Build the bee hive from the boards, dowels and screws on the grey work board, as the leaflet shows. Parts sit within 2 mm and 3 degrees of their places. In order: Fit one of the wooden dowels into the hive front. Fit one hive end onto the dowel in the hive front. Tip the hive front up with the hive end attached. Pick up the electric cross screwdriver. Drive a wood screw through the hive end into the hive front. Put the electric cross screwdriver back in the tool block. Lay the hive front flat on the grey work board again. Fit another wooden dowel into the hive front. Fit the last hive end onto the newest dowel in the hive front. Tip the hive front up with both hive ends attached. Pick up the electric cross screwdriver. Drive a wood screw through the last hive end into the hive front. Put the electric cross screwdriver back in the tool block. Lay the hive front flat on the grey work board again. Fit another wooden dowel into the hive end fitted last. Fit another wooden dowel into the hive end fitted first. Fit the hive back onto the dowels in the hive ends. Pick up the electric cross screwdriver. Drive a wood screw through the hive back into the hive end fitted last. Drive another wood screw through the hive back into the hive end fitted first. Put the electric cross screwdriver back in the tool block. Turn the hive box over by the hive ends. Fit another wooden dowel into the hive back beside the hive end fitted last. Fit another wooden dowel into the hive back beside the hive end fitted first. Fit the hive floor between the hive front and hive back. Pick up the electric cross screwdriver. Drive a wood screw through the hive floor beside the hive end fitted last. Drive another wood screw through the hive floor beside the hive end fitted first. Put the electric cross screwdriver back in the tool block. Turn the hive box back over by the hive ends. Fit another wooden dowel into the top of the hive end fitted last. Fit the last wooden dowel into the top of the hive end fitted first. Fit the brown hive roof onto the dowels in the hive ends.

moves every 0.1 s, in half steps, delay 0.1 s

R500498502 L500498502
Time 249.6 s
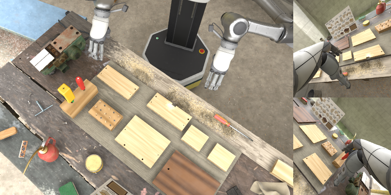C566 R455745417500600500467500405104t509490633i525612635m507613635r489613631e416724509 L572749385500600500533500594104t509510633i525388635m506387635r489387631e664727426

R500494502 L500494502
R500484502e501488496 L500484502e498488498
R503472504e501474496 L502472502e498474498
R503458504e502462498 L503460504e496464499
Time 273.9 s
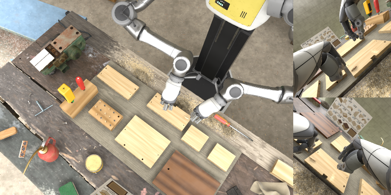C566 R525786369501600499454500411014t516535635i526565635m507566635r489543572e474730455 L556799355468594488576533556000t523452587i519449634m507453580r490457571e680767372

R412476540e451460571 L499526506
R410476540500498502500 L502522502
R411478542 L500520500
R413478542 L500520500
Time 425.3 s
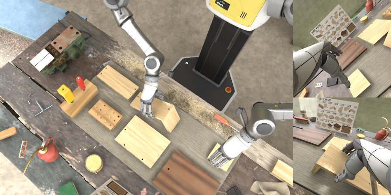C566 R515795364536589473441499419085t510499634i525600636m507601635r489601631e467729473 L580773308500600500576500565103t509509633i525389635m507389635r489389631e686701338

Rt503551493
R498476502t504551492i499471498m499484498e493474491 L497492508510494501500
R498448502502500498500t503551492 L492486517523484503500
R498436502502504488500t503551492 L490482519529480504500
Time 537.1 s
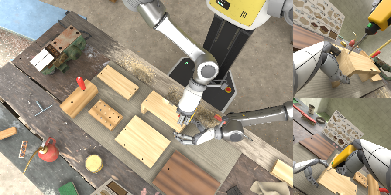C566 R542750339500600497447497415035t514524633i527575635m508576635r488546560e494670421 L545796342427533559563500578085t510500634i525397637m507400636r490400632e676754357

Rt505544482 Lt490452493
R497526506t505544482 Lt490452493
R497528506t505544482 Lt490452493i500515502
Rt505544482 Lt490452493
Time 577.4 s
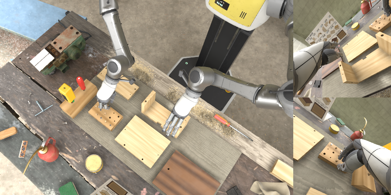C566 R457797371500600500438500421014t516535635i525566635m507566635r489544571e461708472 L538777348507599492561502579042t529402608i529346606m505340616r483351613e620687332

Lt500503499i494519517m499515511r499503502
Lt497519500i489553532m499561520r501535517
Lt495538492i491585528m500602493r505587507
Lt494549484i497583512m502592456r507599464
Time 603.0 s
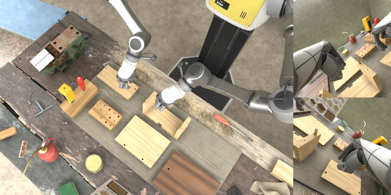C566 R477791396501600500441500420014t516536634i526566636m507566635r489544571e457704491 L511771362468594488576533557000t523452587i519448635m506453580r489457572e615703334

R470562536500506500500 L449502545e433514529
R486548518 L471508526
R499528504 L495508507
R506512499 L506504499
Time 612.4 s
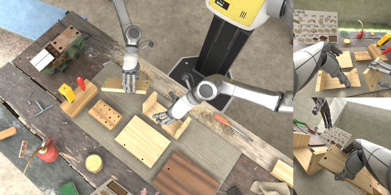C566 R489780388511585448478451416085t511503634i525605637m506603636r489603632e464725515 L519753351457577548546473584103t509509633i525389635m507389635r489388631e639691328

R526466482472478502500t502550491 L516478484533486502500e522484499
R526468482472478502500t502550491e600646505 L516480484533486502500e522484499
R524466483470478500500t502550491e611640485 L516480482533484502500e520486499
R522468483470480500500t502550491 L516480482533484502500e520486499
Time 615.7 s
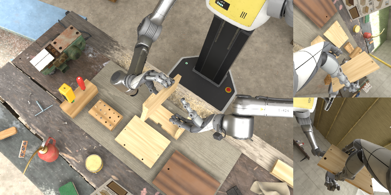C566 R520736361579500438518404522085t511503634i525605637m506602636r489603632e506768461 L531732337421500562518404522103t509509633i525389635m507389635r489388631e661689329

Rt500550491i499480503
Rt500550491 L493498509
Rt500550491 L469498526500502500500e463496495
Rt500550491 L447498543500504498500
Rt500550491 L441498546
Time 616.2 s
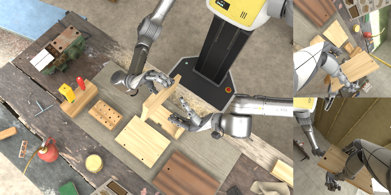C566 R521736361579500438518404522085t511503634i525605637m506602636r489603632e506768461 L528732339422499562518404522103t509509633i525389635m507389635r489388631e659689329

Rt500550491 L449498541500502500500
Rt500550491 L464498533
Rt500550491 L479498525
Rt500550491 L488498518
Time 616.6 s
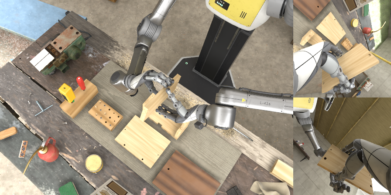C566 R520736361579500438518404523085t511503634i525605637m506602636r489603632e506768461 L516732348423500564518404521103t509509633i525389635m507389635r489388631e647688328

Rt500550491 L493496509
Rt500550491r501492500 L497498504
Rt500550491
Rt500550491
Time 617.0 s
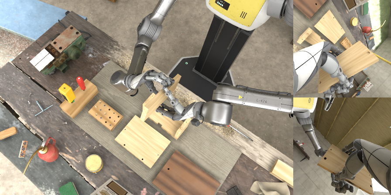C566 R520736361579500438518404522085t511503634i525605637m506602636r489603632e506768461 L515732349423500564518404522103t509509633i525389635m507389635r489388631e646687328

Rt500550491
Rt500550491r500491501 Lt500499500i500502500m500503500r500503500
Rt500550491 Lt500497501i500505500m500505500r500505500
Rt500550491 L501498504i500505500m500505500r500505500
Rt500550491r500492501 Li500504500m500505500r500506500
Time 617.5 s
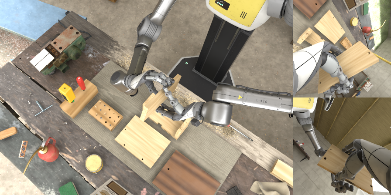C566 R520736361579500438518404522085t511503634i525605637m507602636r489602632e506768461 L515732349423500564518404521096t509506634i525394636m506394635r489393631e646687328

Rt500550491 Li500505500m500505500r500506500
Rt500550491 Lt500498499m500505500r500506500
Rt500550491 Lt501497499i500504500m500505500r500506500
Rt500550491 Li500499500m500505500r500501500
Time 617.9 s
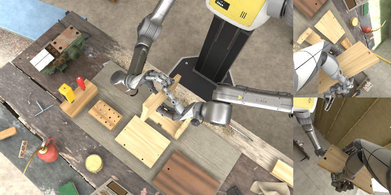C566 R520736361579500438518404523085t511503634i525605637m507602636r489603632e506768461 L515732349423500564518404522090t510504634i525398635m506398635r489399631e646687328

Rt500550491 Li500499500m500499500
Rt500550491 Lt500487502i500507501m500503500r500503500
Rt500550491 Lt501468501i499519501m500509500r500505501
Rt500550491 Lt503451496i499528499m500516499r500508501
Rt500550491 Lt503451495i498528499m500516499r500509501
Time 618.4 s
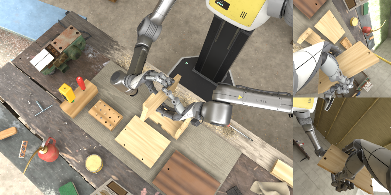C566 R520736361579500438518404523085t511503634i525605637m507602636r489603632e506768461 L515732349423500564518404522084t510500634i525400636m507400635r489399631e646687328

Rt500550491 Lt503451494i498528498m500517498r500508500
Rt500550491 Lt503451494
Rt500550491 Lt502451494
Rt500550491 Lt502451493r500508500
Rt499533497i499488502m500489499r500495500 Lt502451494
Rt499508500i500497500m500497500r500499500 Lt502451494
Rt500499500i500501500m500501500r500501500 Lt502451494
Ri501500500 Lt502451494
Rt500500501i500500501m500501500r500501500 Lt502451494
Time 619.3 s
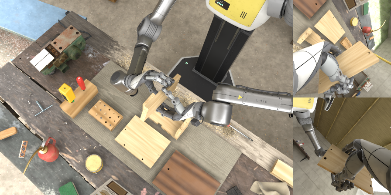C566 R520736361579500438518404523088t510500634i525606637m507604636r489604632e506768461 L515732349423500564518404522083t510500634i525401636m507400635r489400631e646687328

Rt500501500m500501500r500501500 Lt502451494
Rt500498500m500504500r500504500 Lt502451494
Rt499492499i499502499m500507500r500508500 Lt502451494
Rt498488498i499505499m500507500 Lt502451494
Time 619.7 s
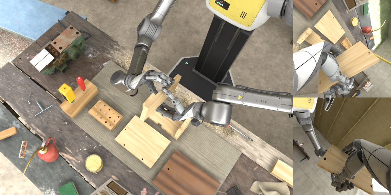C566 R520736361579500438518404523090t510499634i526606637m507605636r489605632e506768461 L515732349423500564518404522083t510500634i525401636m507400635r489400631e646687328

Rt499492499i499507498m500504500 Lt502451494
Rt500498500i499508497 Lt502451494
Ri500506498 Lt501451494
R495498509i500502500 Lt501451494
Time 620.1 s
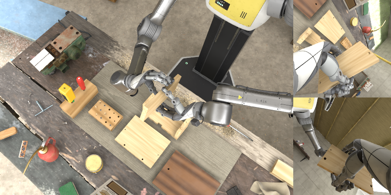C566 R520736361579500438518404523104t509489632i524611635m507612636r489612632e506768461 L515732349423500564518404522083t510500634i525401636m507400635r489400631e646687328

R475498523 Lt501451494
R453500540502502500500 Lt501451494
R435502557504506497500 Lt501451494
R431508559507512495500e482510551 L501500506496502499500t501451494
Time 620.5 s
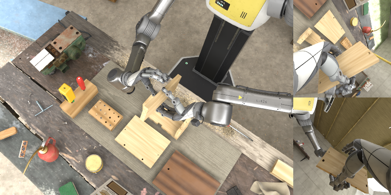C566 R515736365578501437518404522104t509490633i524612635m507612636r489612632e504768465 L515732349423500564518404521083t510500634i525401636m507400635r489400631e646687328

R449516545513520494500e501520556 L503508506483510496500t501451494
R471522528517526492500e516528560 L505514505473516493500t501451494
R481524521519528489500 L507516505471518492500t501451494
R481524521521528489500 L505518507469520492500t501451494i499528499
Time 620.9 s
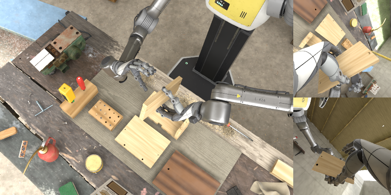C566 R503740374569504427516402510104t509490633i524612635m507612636r489612632e503773478 L515735350428509568517406531083t510500634i525401636m507400635r489400631e644686328

R480524519523528489500 L505518507469520492500t501451494
R480522519523528491500 L505518507469518492500t501451494
R482520518525526491500 L505518507469518492500t501451493i499528498
R482520518527524490500i500499501 L505518509469520492500t501451493e472480504
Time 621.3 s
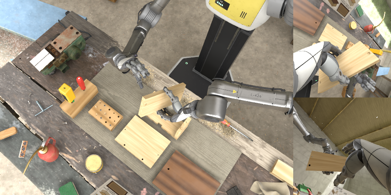C566 R497747377551515415508401487104t509490633i524612635m507612636r489612632e509778496 L517741351441533574518416552083t510500634i525401636m507400635r489400631e639682329

R482520516527522492500 L503516510469520492500t500451494
R484518514527522492500 L503516508467520492500t500451494
R484518514529522492500 L505518509469520492500t500451494
R484518514529520494500 L507520509469518492500t500451494
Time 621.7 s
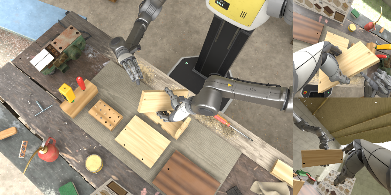C566 R493751380539529413499405468104t509490633i524611635m507612636r489612632e508778505 L518745352453551572522428566083t510500634i526401636m507400635r489400631e635679329

R486516514530520496500 L505518509469518494500t500451494
R485514512530520496500 L504518512469520494500t500451494
R485514510532518496500 L506520511469520492500t500451494r500508500
R487514510534516498500 L505518509469518492500t500451494
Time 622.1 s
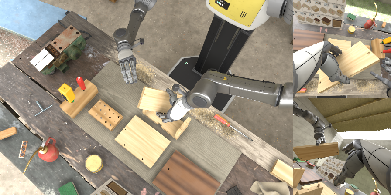C566 R489756383528547416488415448104t509490633i524611635m507612636r489612632e500771517 L519751353467570564529444577083t510500634i526401636m507400635r489400631e630677330

R489512509534514500500 L505518509469518492500t500451494
R489512508534514500500 L508520511469520492500t500451494
R487512508532516500500 L508520511469520494500t500451494e469494508
R487512508532516500500 L507520509469520494500t500451494
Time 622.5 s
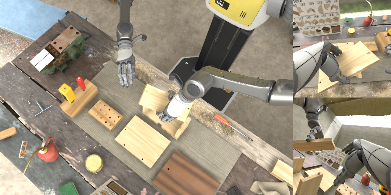C566 R485761385519569430478433429104t509490633i524611635m507612636r489612632e473739523 L521757355481587546540463584083t510500634i526401636m507400635r489400631e623675332

R487512508534514502500 L508520511471520492500t500451494
R485512508537514503500 L509522511471518492500t501451494
R485512508537514505500 L508520511469518494500t501451494
R487512508537512505500 L508522513469520492500t501451494
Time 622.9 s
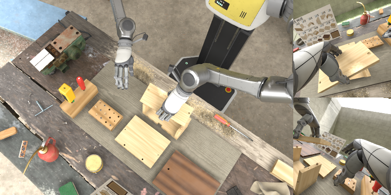C566 R481765387512584447469453417104t509490633i524611635m507612636r489612632e460708514 L522762356492596527550480584083t510500634i526401636m507400635r489400631e616675333

R491512507539510505500 L508522513469520492500t501451494
R491512507539512505500 L508524511471518494500t501451494
R491512505537512507500e493424430 L507536509477514495500t501451494e467520510
R492514503537510505500 L507544507483510496500t501451494e473526508
